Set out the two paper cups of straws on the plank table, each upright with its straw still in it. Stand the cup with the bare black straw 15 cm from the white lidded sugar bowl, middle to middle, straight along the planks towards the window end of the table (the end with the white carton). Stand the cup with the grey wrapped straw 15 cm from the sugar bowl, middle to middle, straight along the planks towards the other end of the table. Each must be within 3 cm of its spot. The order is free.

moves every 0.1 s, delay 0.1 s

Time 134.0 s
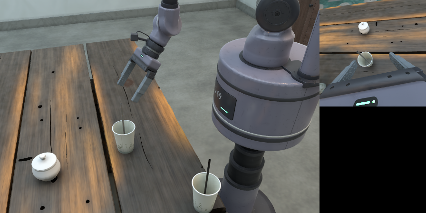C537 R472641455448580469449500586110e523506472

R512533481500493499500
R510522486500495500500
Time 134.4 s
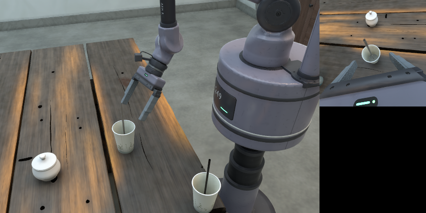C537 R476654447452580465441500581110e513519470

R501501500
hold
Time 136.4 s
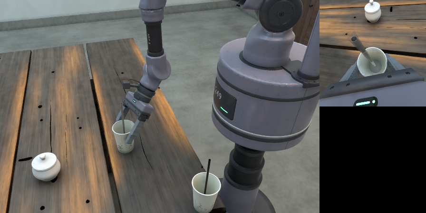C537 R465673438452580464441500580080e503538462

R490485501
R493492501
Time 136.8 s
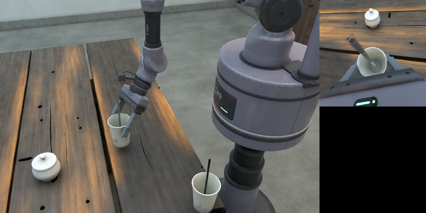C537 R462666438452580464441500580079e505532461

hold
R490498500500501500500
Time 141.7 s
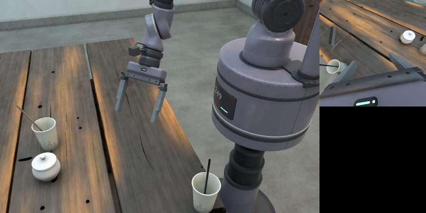C537 R485632412476583450408498540110e527500448

R549510475500484499500
R549514476499484499500
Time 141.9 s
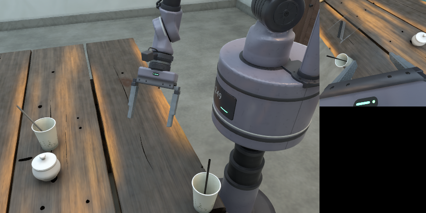C537 R495634407483583448404498528110e527500445

R548518476499485498500
R545522476500486498500
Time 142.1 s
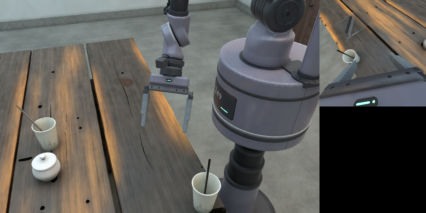C537 R506636402489583446402498517110e527501441

R543525477500486499500
R539528478500488499500
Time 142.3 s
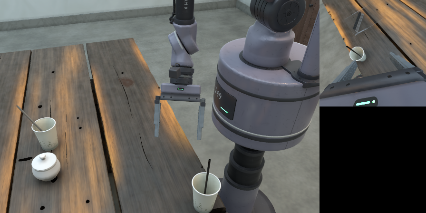C537 R516641397496584446400499507110e525504436

R534529481500490499500
R526524485500492500500
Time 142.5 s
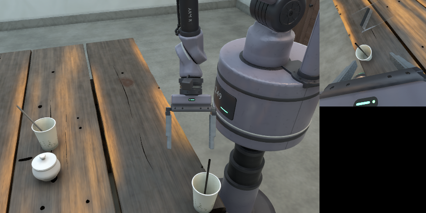C537 R525647392501584446400500498110e522510428

R517518490499495500500
R508509495
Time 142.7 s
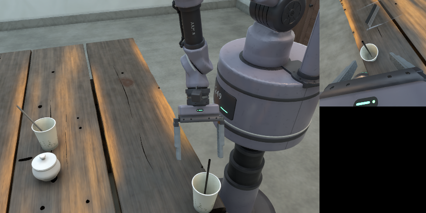C537 R530653389504584446400500492110e520516422

R502503499500499499500
hold
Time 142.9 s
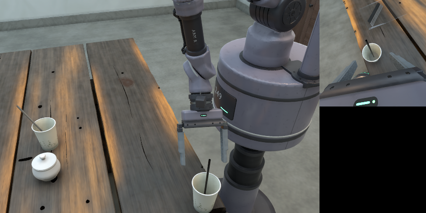C537 R532655388505584446400500490110e519519420

R500500499500500500500
hold
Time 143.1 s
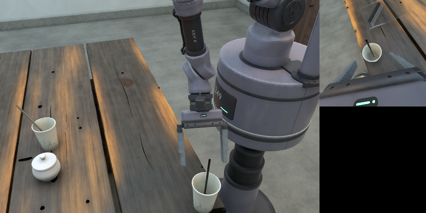C537 R533655388506584446401500489110e519519420

hold
R501509494
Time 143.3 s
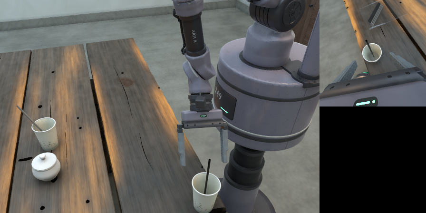C537 R533655388506584446401500490110e519519420

R502520487
R502528481
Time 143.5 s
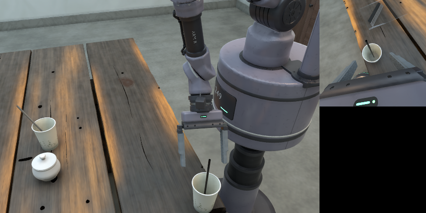C537 R533657387506584446401500490110e519520418

R502532479
R502530481
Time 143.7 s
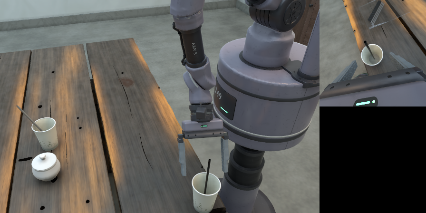C537 R533663382506584446401500490110e518527413

R501524485500500500469
R501516489
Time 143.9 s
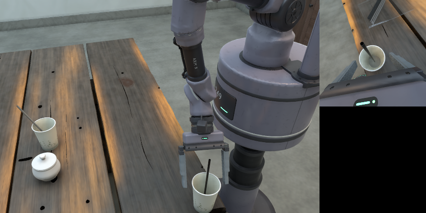C537 R534670378506584446401500489110e518534407

R501510493
R500505497
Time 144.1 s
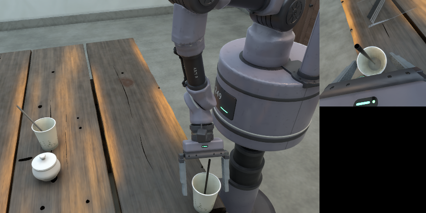C537 R534674375506584446401501489110e519538404

hold
R500500500
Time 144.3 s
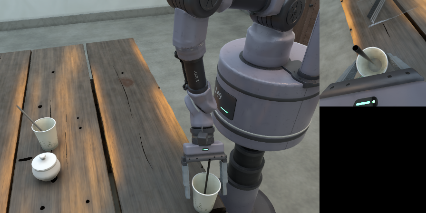C537 R534675375506584446401500489085e519539403

hold
hold
